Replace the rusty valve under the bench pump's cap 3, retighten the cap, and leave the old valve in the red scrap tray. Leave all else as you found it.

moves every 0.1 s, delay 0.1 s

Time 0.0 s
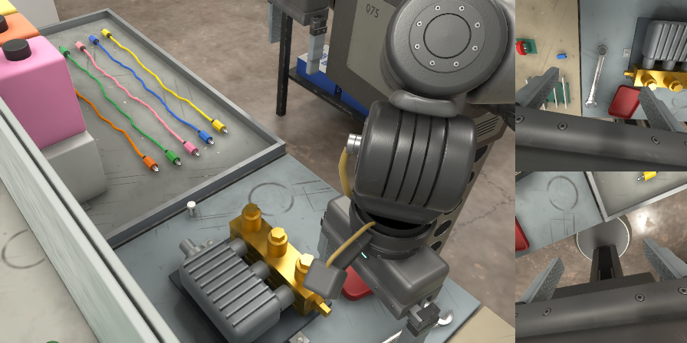C544 R521603433500600500449500586110e488526487 L535610315500600500449500586110e596536325

hold
B500500506
B500500520
L501500500 B500500535
B500500540
B500500530
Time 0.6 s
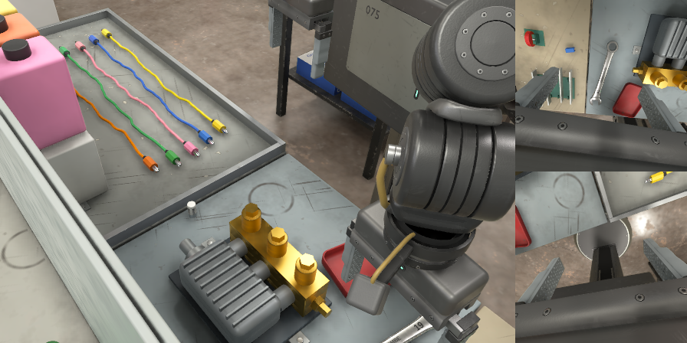C544 R523603428500600500444500583110e486526482 L544610311500600500443500582110e603536325

hold
hold
L497499502
hold
hold
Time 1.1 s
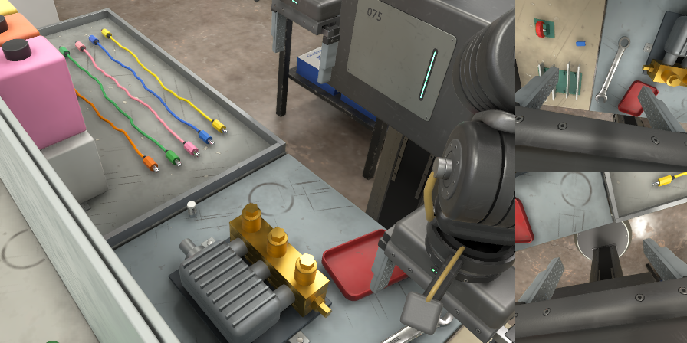C544 R524603425500600500440500580110e485526476 L549610310500600500440500580110e610536326

hold
hold
hold
hold
hold
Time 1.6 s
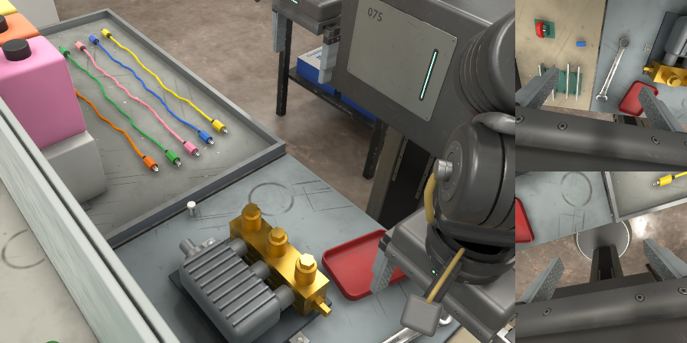C544 R524603425500600500441500580110e485526476 L550610309500600500440500580110e610536326

R498504492500512500460
R494508484500526500460e501504487
R490513475500539500460e506501484
R488515470500547500460e506504480
R488516467500552500463e503510474
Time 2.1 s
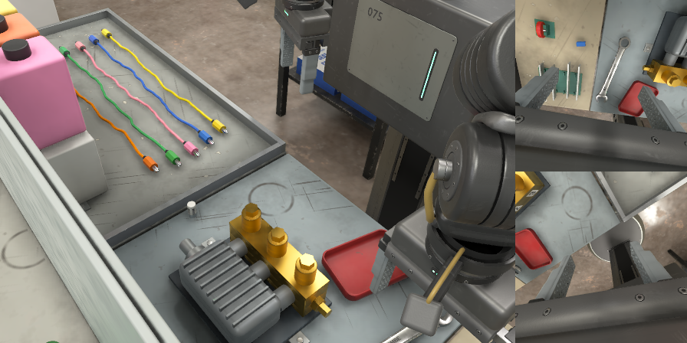C544 R522607418500600500475500597070e486527472 L550610309500600500440500580110e610536326

R488516466499553500500
R487517466499553501500e505510475
R487517467500554501500e507510475
R487516467500554500500e506513474
R488516467499553500500e503516474
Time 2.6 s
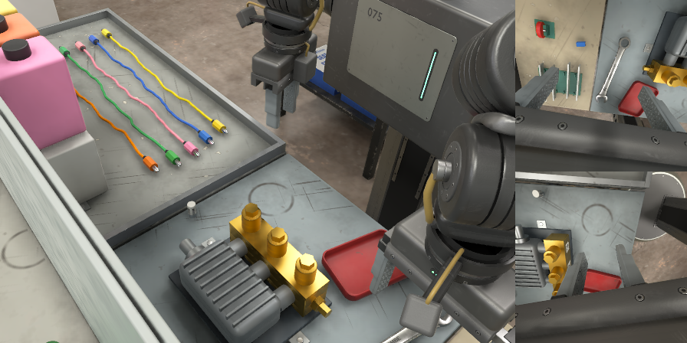C544 R516615401500600501562499578040e489532459 L550610309500600500440500580110e610536326

R487517467499553501500e507513475
R487517467499553501500e508515474
R488517467500553500500e508518474
R488517467500553500500e510517474
R488516467500552501500e511518474
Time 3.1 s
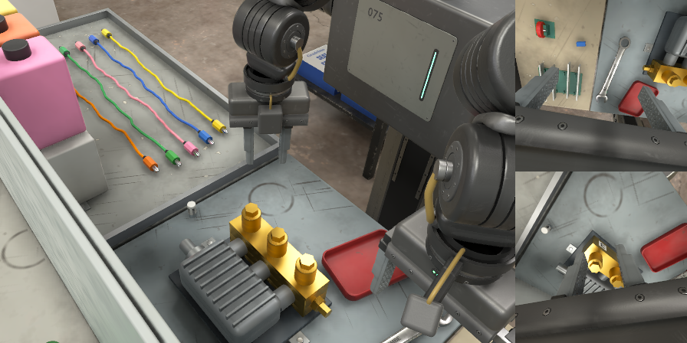C544 R510623385501600501600499498040e492540446 L550610309500600500440500580110e610536326

R489514470499548501500e510519476
R491512476499539501500e510514482
R493509483499528500500e509508488
R497504491499515500500e505504493
hold
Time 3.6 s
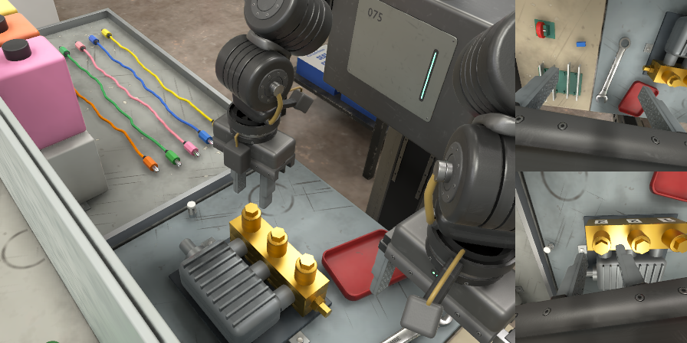C544 R505630372500600500576500435040e497548435 L550611309500600500440500580110e610536326

hold
hold
R500500500
R500501500500509500504
R500502500500524500500e498503499
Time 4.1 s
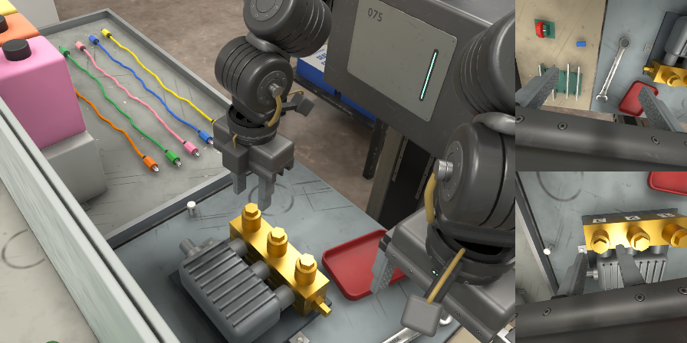C544 R505630372500600500575500434040e498548435 L550610309500600500440500580110e610536326

R500503500500540500500e499503498
R500503500500550500500e499502499
R500504501500555500500e498503499
R500504501500556500500e498503499
R500505501500556500500e499502499
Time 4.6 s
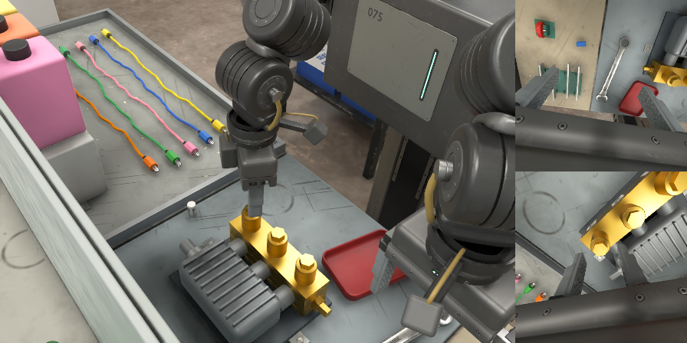C544 R505631372500600500508500400044e497550434 L550610309500600500440500580110e610536326

R500505500500556500500e499503499
R500505500500557500500e499503499
R500504500500557500500e498504499
R500504501500556500500e497504499
R500504501500556500500e498503499
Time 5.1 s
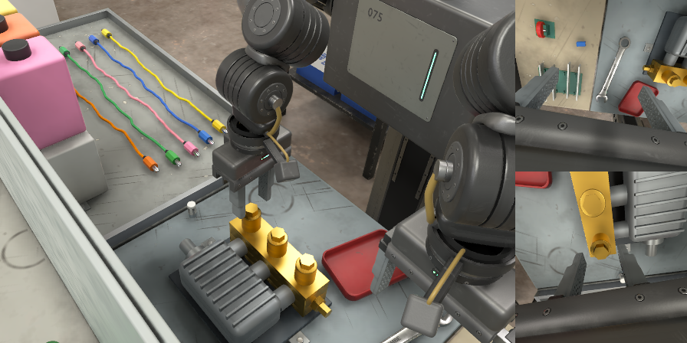C544 R505634372500600500422500437044e496551433 L550610309500600500440500580110e610536326

R500505501500557500500e498503499
R500505500500557500500e499503499
R500505500500556500500e496506499
R500504500500556500500e495508499
R500504500500552500500e496506500
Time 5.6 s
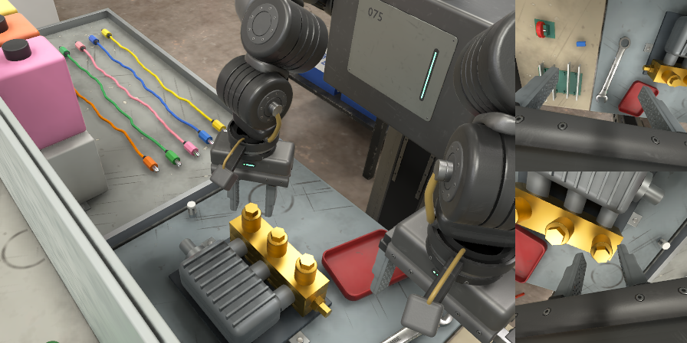C544 R505636372500600500405500530044e495553433 L550610309500600500440500580110e610536326

R500503500500544500500e495509499
R500502500500530500500e492514498
R500501501500515500500
hold
hold
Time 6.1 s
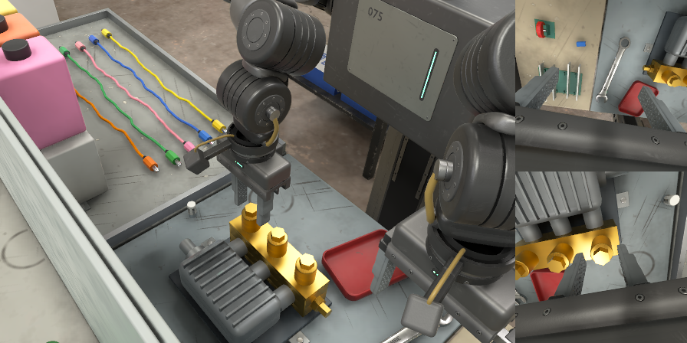C544 R505637372500600500434500575044e492558432 L550610309500600500440500580110e610536326

hold
hold
R500500500500501500460e498504500
R500499500500502500460e497507499
R500499500500502500460
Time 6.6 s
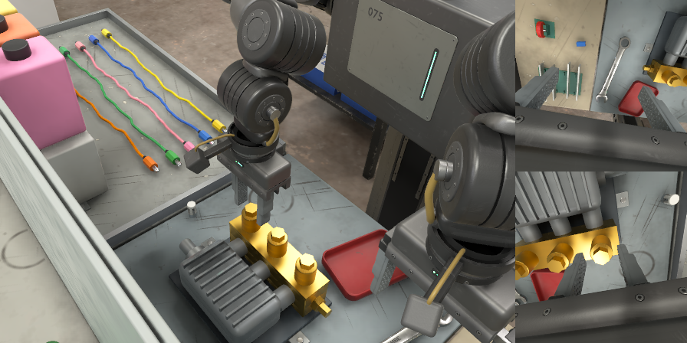C544 R505637372500600500435500576042e492559432 L550610309500600500440500580110e610536326

R500500500500500500464
R500500500500496500500
R500500500500492500500e502494502
R500500500500484500500e505487504
R500500500500477500500e509482504
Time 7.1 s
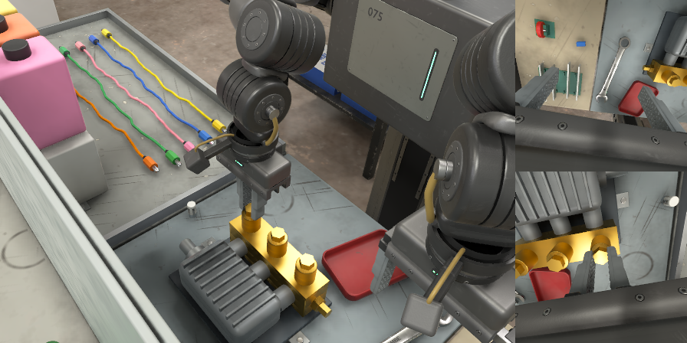C544 R505637372500600500431500573018e492560432 L550610309500600500440500580110e610536326

R500500500500469500500
R500500500500466500500
R500500500500476500500
hold
hold
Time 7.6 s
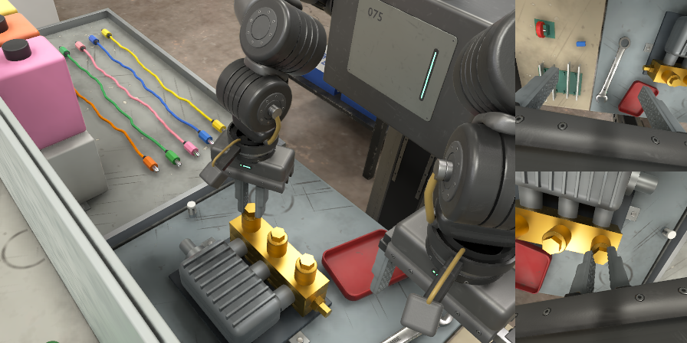C544 R505637372500600500407500537018e494554433 L550610309500600500440500580110e610536326

hold
R500500500500477500500e505492502
R500500500500454500500
R500500500500441500500
R500500499500440500500e511487502
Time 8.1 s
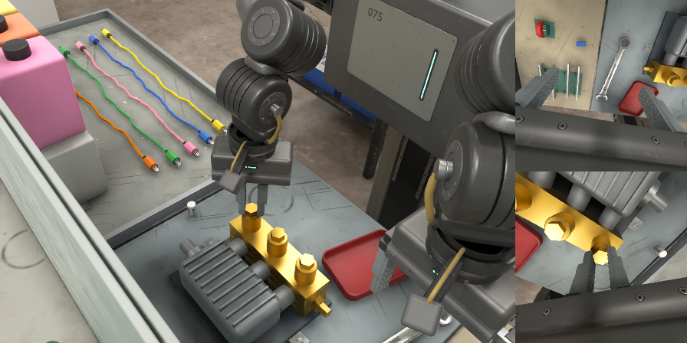C544 R505637372500600500400500498018e496551433 L550610309500600500440500580110e610536326

R500500499500439500500
R500500500500439500500
R500500500500440500500
R500500500500440500500e507493500
R500500500500440500500e503498499
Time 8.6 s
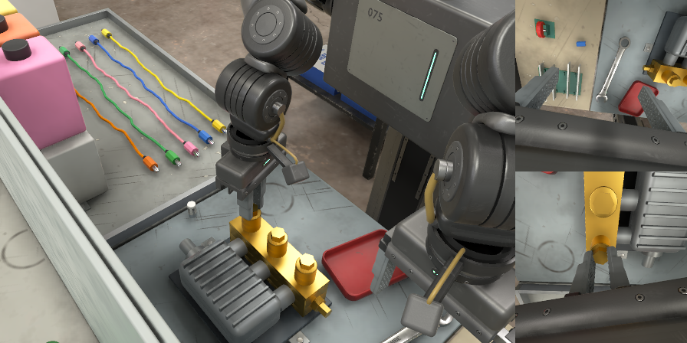C544 R505637372500600500452500412018e501545435 L550610309500600500440500580110e610536326

R500500500500439500500e500501499
R500500500500440500500e500501499
R500500500500440500500e501500499
R500500500500440500500e502499499
R500500500500439500500e501500499
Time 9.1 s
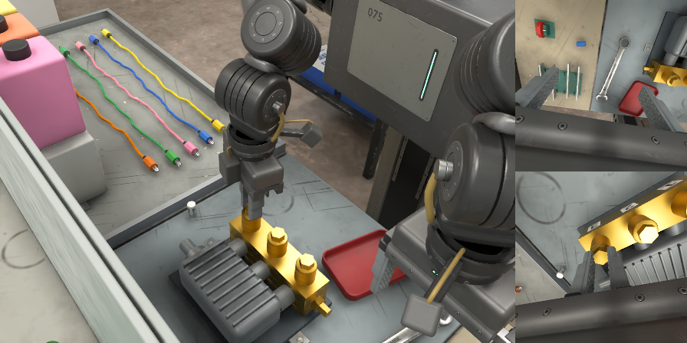C544 R505637372500600500552500414018e502544435 L550610309500600500440500580110e610536326

R500500500500440500500e501500499
R500500500500439500500e501500499
R500500500500440500500e501500499
R500500500500440500500e500500499
R500500500500440500500e500500500
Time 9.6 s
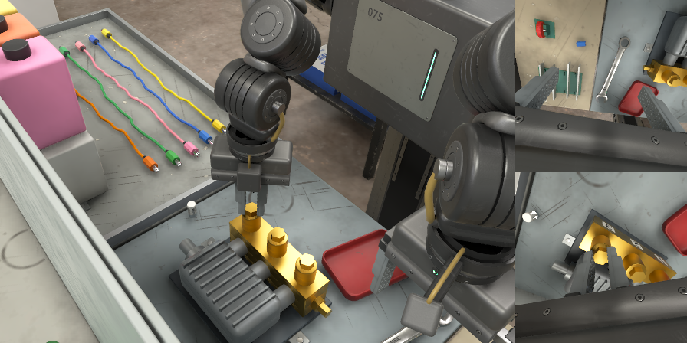C544 R505637372500600500600500501018e502544435 L550610309500600500440500580110e610536326

R500500500500439500500e501500500
R500500500500439500500e502499500
R500500500500440500500e500500500
R500500500500440500500e498501500
R500500500500440500500e498502500
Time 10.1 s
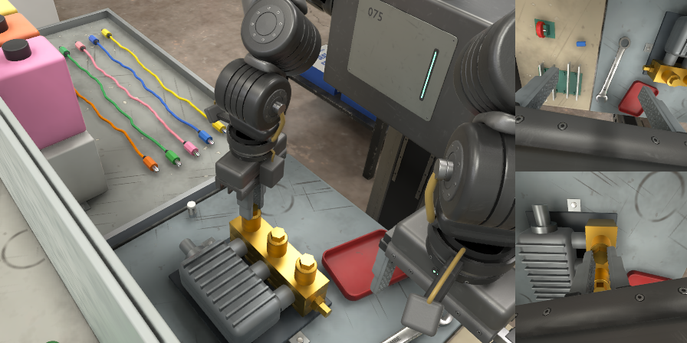C544 R505637372500600500549500587018e502544435 L550610309500600500440500580110e610536326

R500500500500440500500
R500500500500439500500
R500500500500440500500
R500500500500443500500
R500500500500463500500
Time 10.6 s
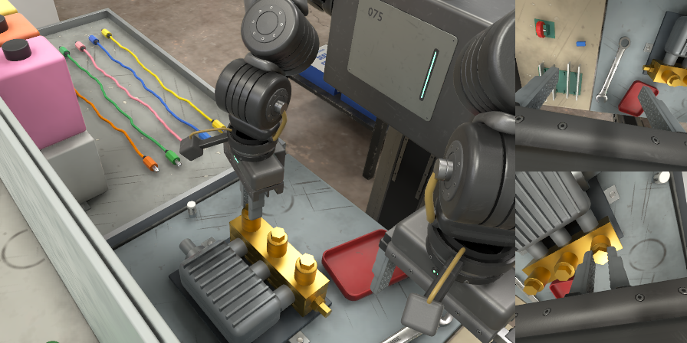C544 R505637372500600500450500587018e505542435 L550610309500600500440500580110e610536326

R500500500500484500500
hold
hold
R500500500500500500521
hold
hold
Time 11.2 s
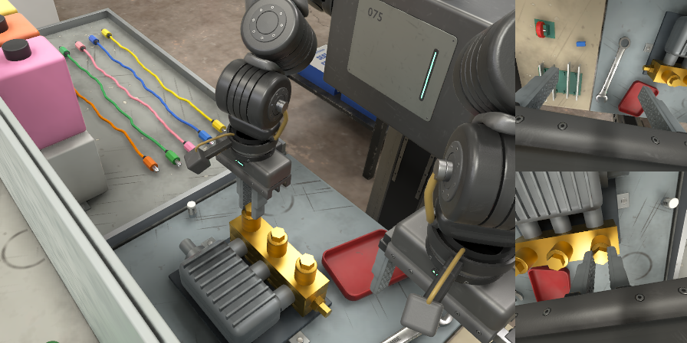C544 R505637372500600500431500572019e508540435 L550610309500600500440500580110e610536326

hold
R500500500500504500500
R500500500500523500500
R500500500499545500500
R500500500499558500500
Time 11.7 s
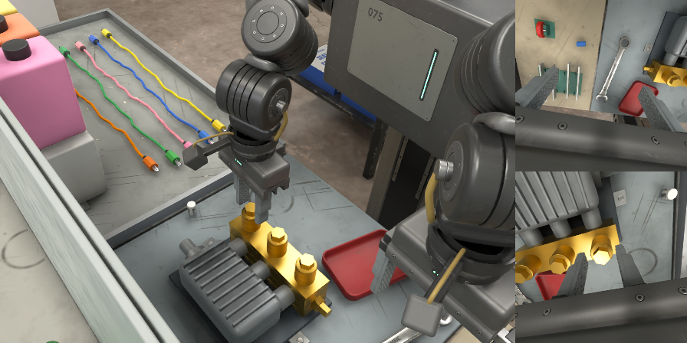C544 R505637372500600500447500585039e507541435 L550610309500600500440500580110e610536326

R500500500500560500500
R500500500500561500500
R500500500500561500500
R500500500500560500500
R500500501500561500500
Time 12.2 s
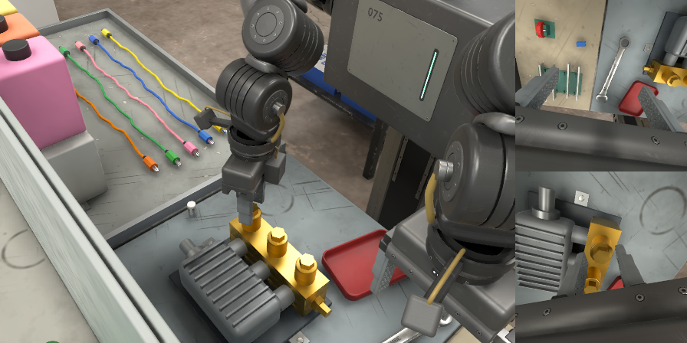C544 R505637372500600500546500589039e500546434 L550610309500600500440500580110e610536326

R500500501500561500500
R500500500500560500500
R500500500500560500500
R500500500500560500500e495509498
R500500500500560500500e498503499
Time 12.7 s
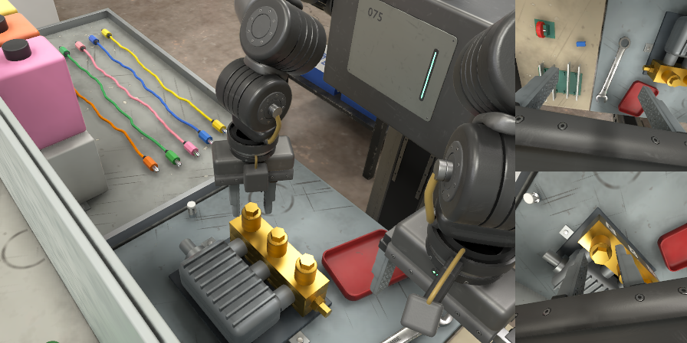C544 R505637372500600500600500504039e495553433 L550610309500600500440500580110e610536326

R500500501500560500500e500500500
R500500501500560500500e500499500
R500500500500561500500e501500500
R500499500500561500500e501500499
R500500500500560500500e501500500
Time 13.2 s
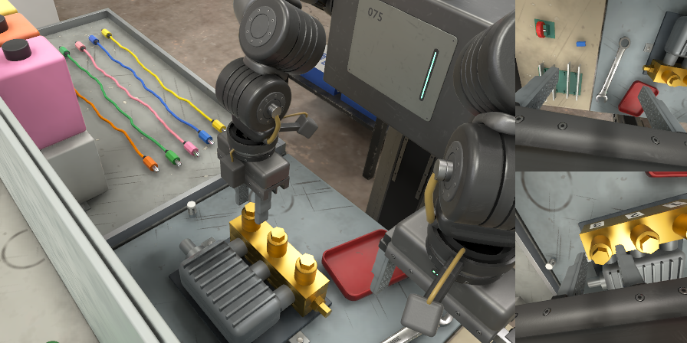C544 R505637372500600500553500415039e494554433 L550610309500600500440500580110e610536326

R500500500500560500500e500500500
R500500500500561500500e500500500
R500500501500561500500e500500499
R500500501500560500500e500500500
R500500500500560500500e500500500
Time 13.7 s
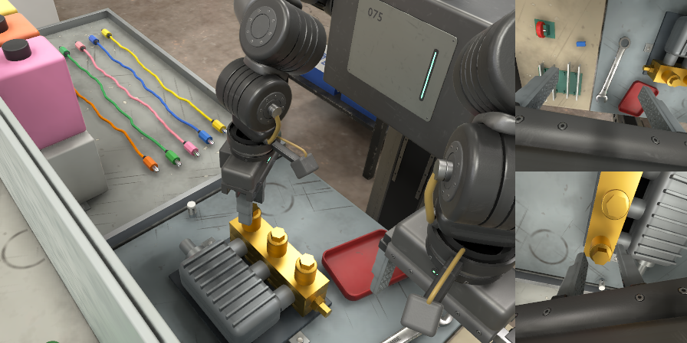C544 R505637372500600500454500411039e494554433 L550610309500600500440500580110e610536326

R500499500500560500500e501500499
R500499500500561500500e500500500
R501500501500561500500e500500500
R500500500500561500500e500500500
R500500500500560500500
